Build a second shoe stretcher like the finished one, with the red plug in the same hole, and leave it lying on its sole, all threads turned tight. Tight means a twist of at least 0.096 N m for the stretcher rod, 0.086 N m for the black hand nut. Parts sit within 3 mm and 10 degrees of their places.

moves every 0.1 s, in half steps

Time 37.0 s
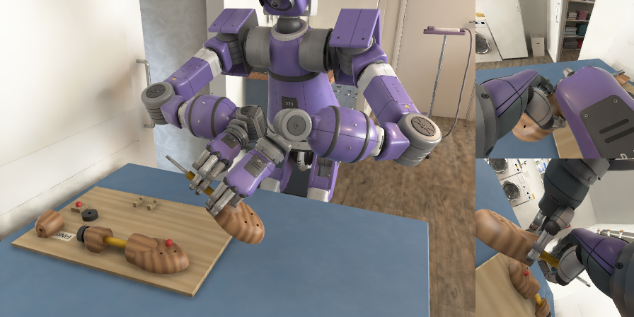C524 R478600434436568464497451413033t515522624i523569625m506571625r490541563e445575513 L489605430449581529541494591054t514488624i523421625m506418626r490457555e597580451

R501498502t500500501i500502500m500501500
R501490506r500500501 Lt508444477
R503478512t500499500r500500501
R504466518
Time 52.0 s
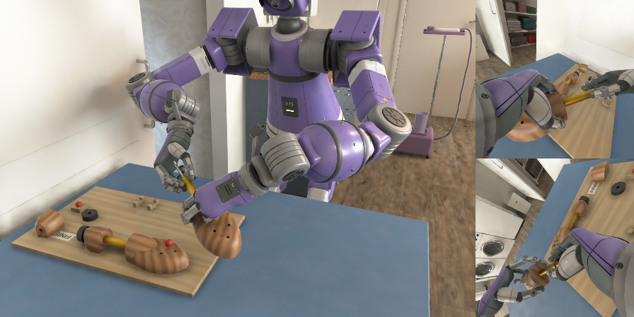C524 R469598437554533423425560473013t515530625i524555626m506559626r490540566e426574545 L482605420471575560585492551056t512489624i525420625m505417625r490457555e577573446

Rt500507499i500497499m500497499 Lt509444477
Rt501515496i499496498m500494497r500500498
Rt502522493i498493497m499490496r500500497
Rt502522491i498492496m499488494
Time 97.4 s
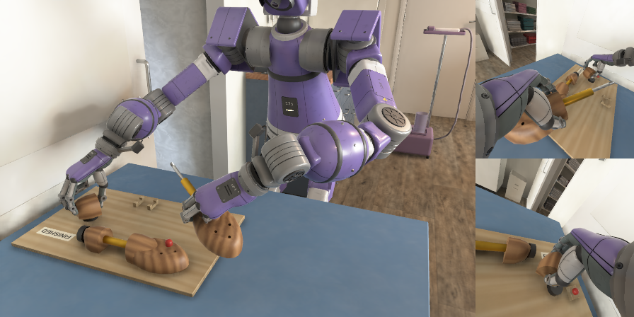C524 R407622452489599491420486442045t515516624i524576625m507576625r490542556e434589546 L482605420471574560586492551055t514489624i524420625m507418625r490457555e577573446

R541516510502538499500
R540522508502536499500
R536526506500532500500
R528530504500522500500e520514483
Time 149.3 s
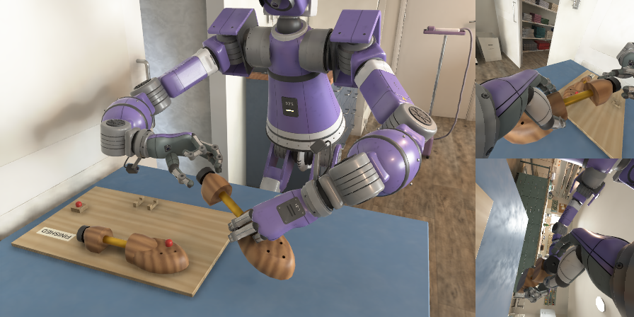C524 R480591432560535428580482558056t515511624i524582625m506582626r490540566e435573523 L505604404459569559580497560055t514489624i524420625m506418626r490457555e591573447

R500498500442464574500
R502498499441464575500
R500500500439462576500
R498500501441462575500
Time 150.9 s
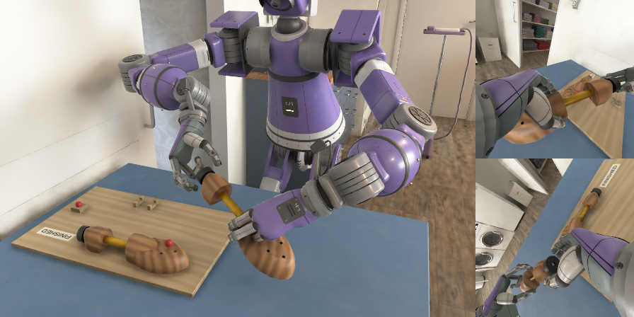C524 R481591432560536428427562470056t515511624i524582625m506582626r490540566e425558533 L505604404458569559580497560055t514489624i524420625m506418626r490457555e591573447

hold
Rt500503500i500497500m500497500
Rt500505500i500495500m500495500
R497500499i500495500m500495500
R497500499500498500500t500504500i500495500m500494500
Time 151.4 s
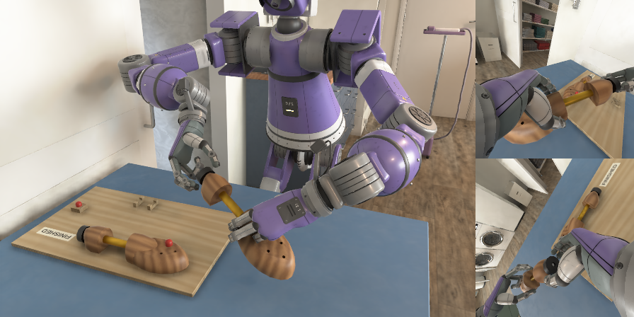C524 R480591432560536428427562470048t515515624i524578625m506578626r490540566e425558533 L505604404458569559580497560055t514489624i524420625m506418626r490457555e591573447

R500500500t500504500i500495500m500494500
Rt500504500i500495500m500494500
Rt500504500i500495500m500494500
Rt500504500i500495500m500494500
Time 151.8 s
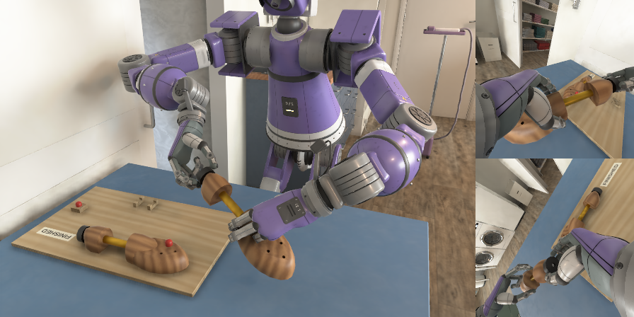C524 R480591432561536429428562469038t515519624i524573625m506572626r490540566e425558533 L505604404458569559580497560055t514489624i524420625m506418626r490457555e591573447

Rt500505500i500495500m500497500
Rt500499500i500495500m500500499
Rt501506499i500498500m500496499
Rt501514497i499496498m500492497r500500497
R500500500506504494500t501517496i499495498
R500500500528516469500r500500497e503482486
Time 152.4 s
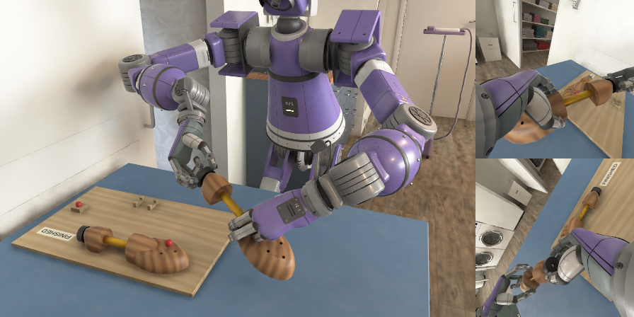C524 R480591432560536429428564471033t515521624i524569625m506569625r490540564e425558533 L505604404458569559580497560055t514489624i524420625m506418626r490457555e591573447

R500500500548530442500i499493499m500491498r500500497
R500500500558536431500t502516497m500490497r500500497
R500500500561536427500t502518496i499491498r500500497
R500498500561536424500t502520496i499490498m499489496r500500497
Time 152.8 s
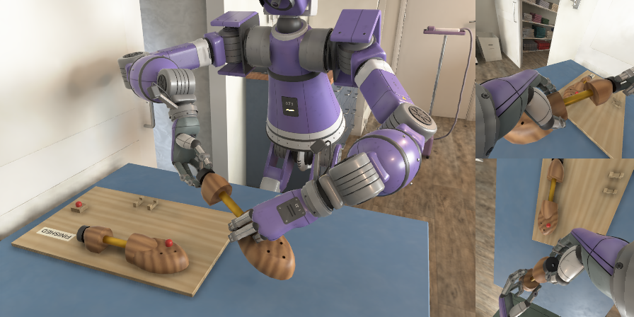C524 R480591432560536428467593519033t515521624i524569625m507569626r490540560e427555528 L505604404458569559580497560055t514489624i524420625m506418626r490457555e591573447

R500500500562536426500t502521495m499488496
R500500500562536426500r500501498
R500500500561536424500r500501498
R500500500561536427500
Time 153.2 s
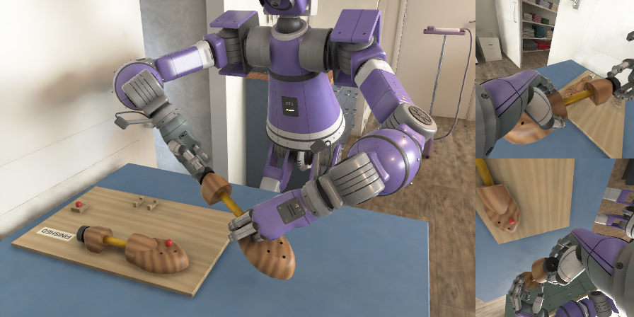C524 R480591432560536429521579558032t515521624i524568625m506568626r490541558e431559522 L505604404458569559580497560055t514489624i524420625m506418626r490457555e591573447

R500500500561538427500
R500500500559536428500i498491497m500489496r499501499e513532494
R500502500561538424500
R500500500561538427500
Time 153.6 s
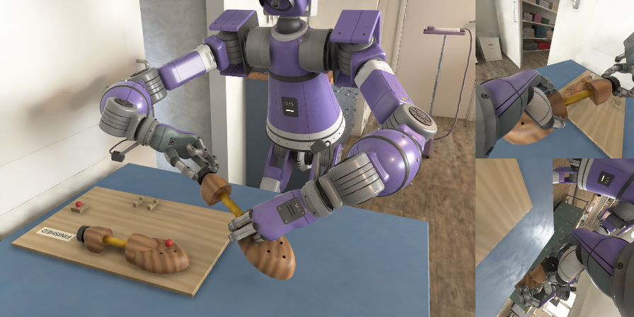C524 R480591432560536429572513568032t515521624i524568625m506568625r490542556e434567521 L505604404458569559580497560055t515489624i524420625m506418626r490457555e591573447

R500500500561538427500
R501502502559538425500
R501502502559538425500
R500500500561536427500
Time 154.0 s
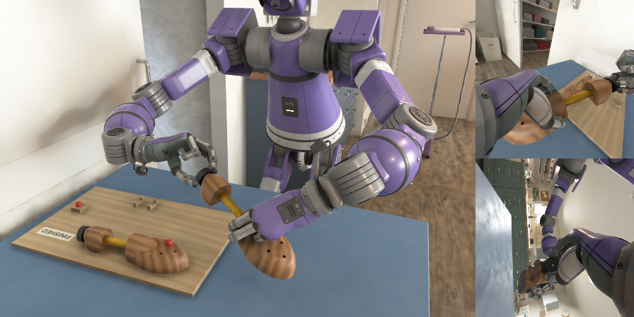C524 R480591432560536429574443534032t515521624i524568625m506568625r489542556e435578527 L505604404458569559580497560055t515489624i524420625m506418626r490457555e591573447

R500500500559536428500
R501502502561538427500
R502502503562538426500
R501500502562538426500
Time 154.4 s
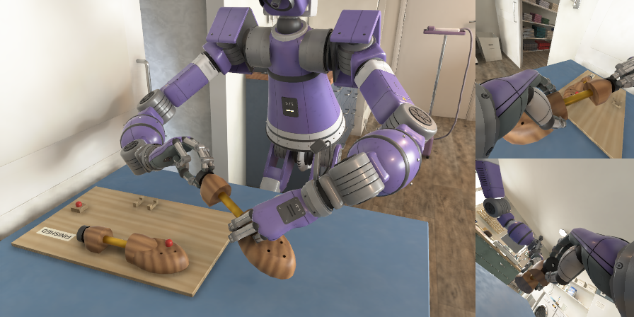C524 R480591432561536429534408482032t515521624i524568625m506568625r489542556e436588540 L505604404458569559580497560055t515489624i524420625m506418626r490457555e591573447

R501500502562538426500
R504500502559538428500
R504502502561538427500
R504500502562538429500
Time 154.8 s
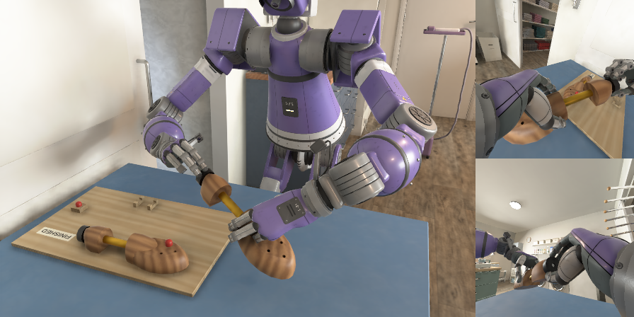C524 R480591432561535429473425440032t515521624i524568625m506568625r489542556e440597552 L505604404459569559580497560055t515489624i524420625m506418626r490457555e591573447

R503498501562538426500
R503498501561538427500
R501500502556534432500t501516497i499493499m500492498r500501500
R501498502537522458500t500505499i500498499m500497499r500501500
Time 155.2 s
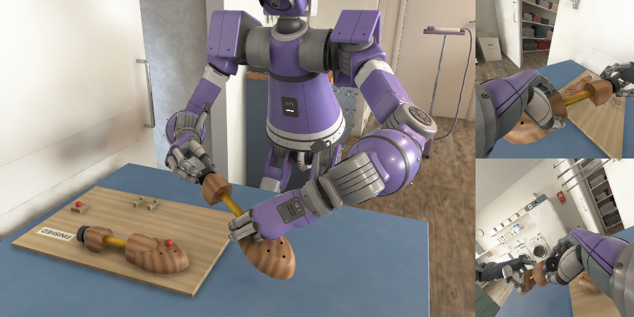C524 R480591432561535429429485431032t515521624i524568625m506568625r489542556e457610551 L505604404459569559580497560055t514489624i524420625m506418626r490457555e591573447

R501498502t500499500i500501500m500501500r500499500
R500498500500502500500t500499500i500501500m500501500r500499500
Rt500499500i500502500m500502500
Rt500498500i500502500m500502500
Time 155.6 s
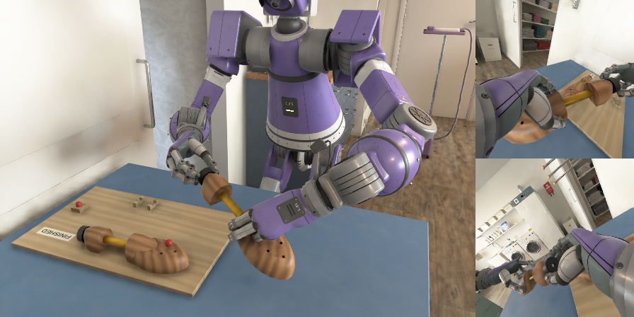C524 R480591432560536429426493434036t515519624i524570625m506570626r489542556e459611549 L505604404459569559580497560055t514489624i524420625m506418626r490457555e591573447

Rt500495500i500506500m500507500r500500502
Rt500494500i500507500m500508500r500499505
Rt500498500r501499505
Rr501499506
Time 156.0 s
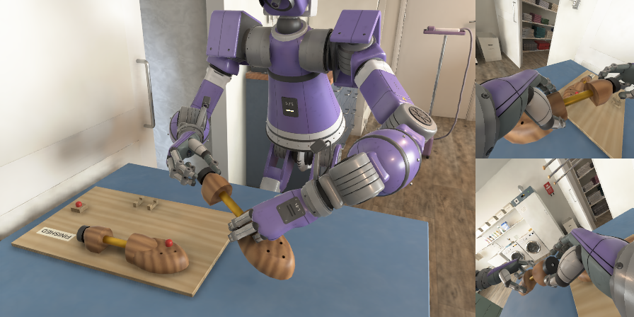C524 R480591432560536429426493434048t515514624i524576625m506577626r489541559e459611549 L505604404458569559580497560055t514489624i524420625m506418626r490457555e591573447

R501498502496498505500t500499500i499502500m500502499r500499505
R500498500474484530500t500497500i499505500m500504499e464482522
R500500500452470558500r500500502
R498502501439464573500i500503500m500502500
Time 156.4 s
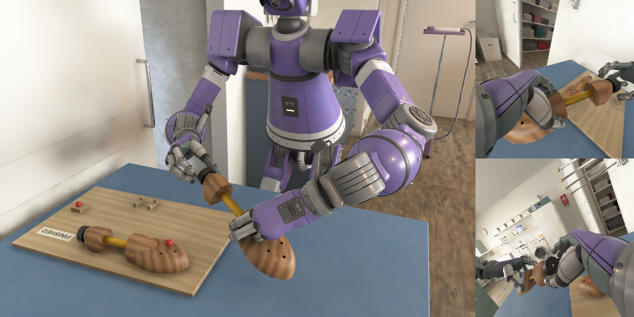C524 R481591432560536429439464430054t515512624i523582625m506582625r490540565e452607553 L505604404458569559580498560055t514489624i524420625m506418626r490457555e591573447

R498500501438462574500t500499500r500500501
R498500501436462575500
R497500502438462574500e449438463
R499500503439462573500
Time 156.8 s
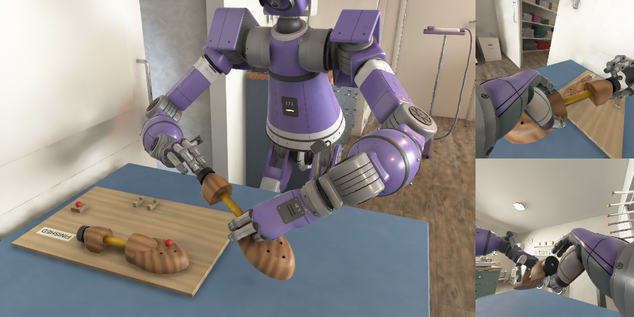C524 R480591432560536428484417446056t515512624i524582625m506582625r490540566e437593549 L505604404458569559580497560055t514489624i524420625m506418626r490457555e591573447

R501500502439462576500
R500500500439462576500
R500500500441462575500
R502500499439462576500
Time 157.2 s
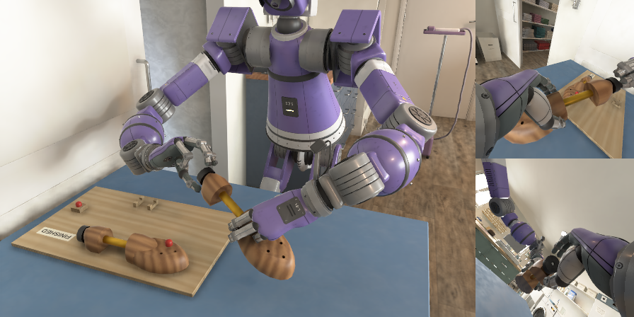C524 R480591432560536428551414500056t515512624i524582625m506582625r490540566e435585536 L505604404459569559580497560055t514489624i524420625m506418626r490457555e591573447

R502500499439462573500
R500498500439462576500
R500498500441462575500
R500498500441462572500e496442463
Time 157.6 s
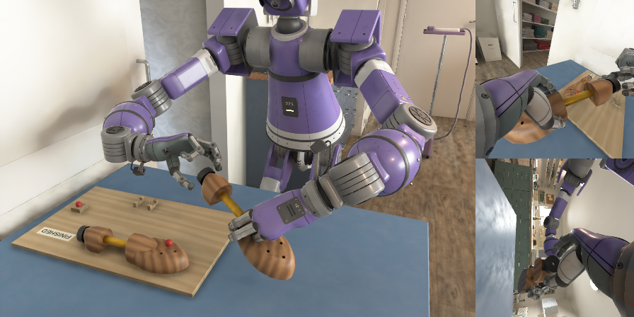C524 R480591432560535428579465549056t515512624i524582625m506582625r490540566e436574524 L505604404459569559580497560055t514489624i524420625m506418626r490457555e591573447

R500498500439464573500
R501498502439464576500 Lt509443478
R501498502439464576500
R500500500439464573500
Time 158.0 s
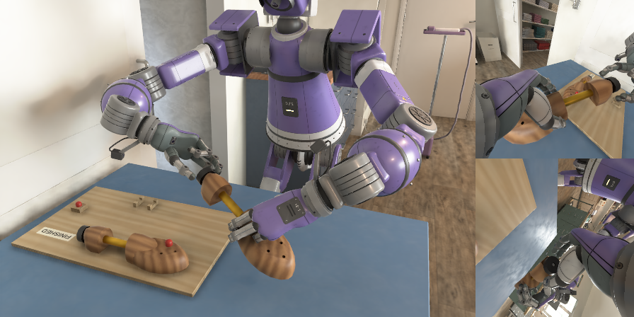C524 R480591432560535428562536570056t515512624i524582625m506582625r490540566e433564521 L505604404458569559580497560055t515489624i524420625m506418626r490457555e591573447

R500500500439464573500
R500498500441464575500
R498498501441464575500
R500500500441464575500
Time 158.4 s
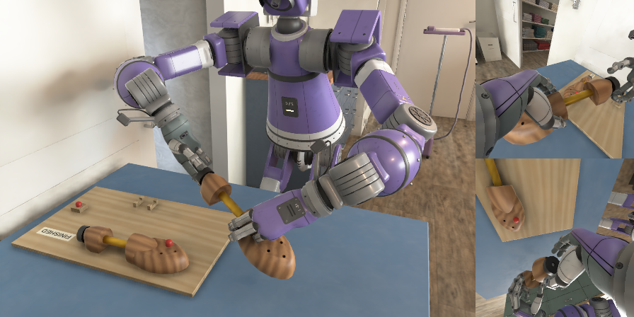C524 R480591432560536429507587549056t515512624i524582625m506582625r490540566e429556524 L505604404458569559580497560055t515489624i524420625m506418626r490457555e591573447

R500500500439464573500
R500498500438464574500e484482524
R500498500438464574500
R498500501439464573500
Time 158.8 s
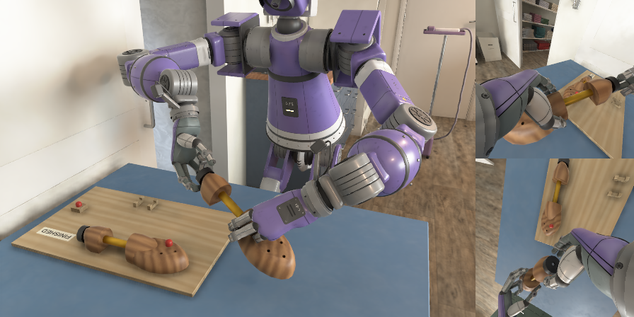C524 R480591432560536429449586500056t515512624i524582625m506582625r490540566e426553529 L505604404458569559580497560055t515489624i524420625m506418626r490457555e591573447

R498500501444466568500
R501498502464480541500
R500498500488494515500
hold
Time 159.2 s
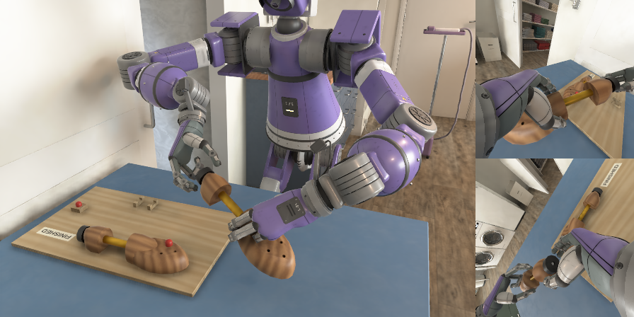C524 R480591432561536429428562469056t515512624i524582625m506582625r490540566e425556532 L505604404458569559580497560055t515489624i524420625m506418626r490457555e591573447

hold
hold
hold
R499500498499498498500t500505500i500495500m500495500
R496500498 Lt506443478
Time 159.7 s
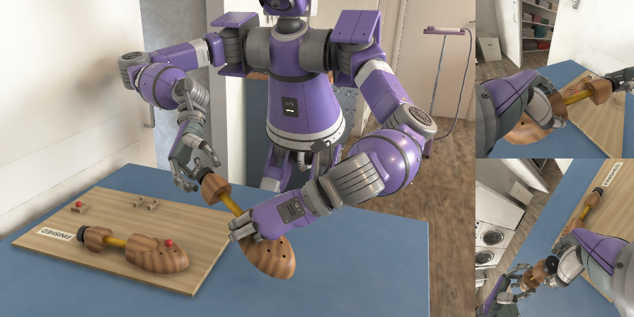C524 R480591432561535429428562468051t515514624i524580625m506580625r490540566e425556533 L505604404458569559580497560055t515489624i524420625m506418626r490457555e591573447

Rt500505500i500495500m500495500
Rt500504500i500495500m500495500
Rt500504500m500496500
Rt500504500i500495500m500496500
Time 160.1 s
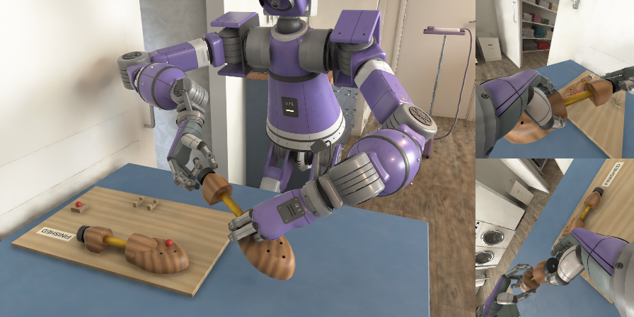C524 R480591432561535429428562468041t515519625i524574625m506574625r490540566e425556533 L505604404458569559580497560055t514489624i524420625m506418626r490457555e591573447

R500500500t500504500i500496500m500496500
Rt500505500i500496500m500496500
Rt500499500i500496500m500496500
Ri500496500m500501500
Ri500496500m500501500
Ri500496500
Rt500505499i500499500m500498500
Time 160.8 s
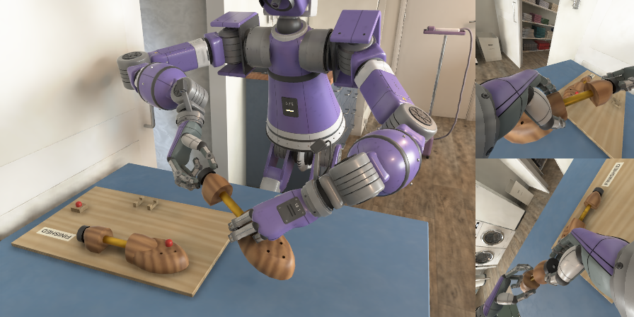C524 R480591432561535429428562469036t515518625i524567625m506572625r490540566e425556533 L505604404458569559580497560055t513489624i524420625m506418626r490457555e591573447

Rt501511498i500498499m500496499r500500498
Rt501512498i499497499m500495499r500500497 Lt509443478
R500500500504502495500i499495499
R500500500526514470500t501512498i499494498m500495498r500500497
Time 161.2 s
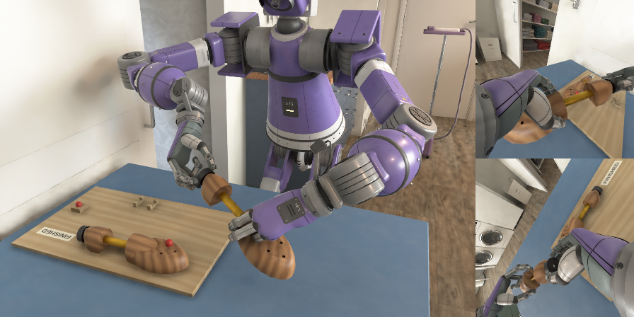C524 R480591432561535429430566472033t515521624i523567625m506570625r490540563e425556533 L505604404459569559580497560055t514489624i524420625m506418626r490457555e591573447

R500500500548528442500t501514498i499493498m500494498r500500497e506476480
R500498500560534430500t501515497i499493498m500493498
R500500500560534430500t501517496i499492498r500501497
R502500499563536428500t502518496i499491498m500492498
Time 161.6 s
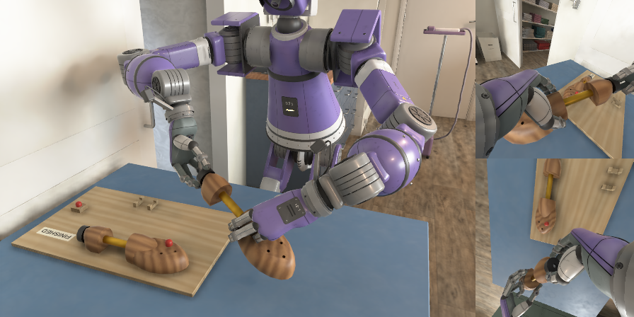C524 R480591431561535429473594523032t514522624i524567625m506570625r490541559e426553528 L505604404459569559580497560055t515489624i524420625m506418626r490457555e591573447

R501498502563536428500t502519495m499491497r500501497
R503498501562534429500i499490498
R503500501560534430500r500501498
R501500502561536427500
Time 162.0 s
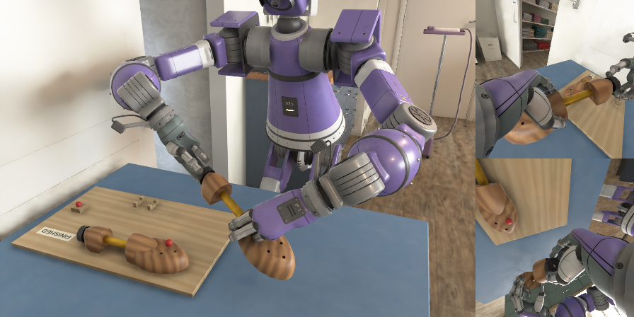C524 R480591432561536429532570564032t514522624i524567625m506570625r490542557e431557522 L505604404458569559580497560055t515489624i524420625m506418626r490457555e591573447

R500500500559536428500
R500500500561536427500
R502500499559534428500
R500500500558534431500
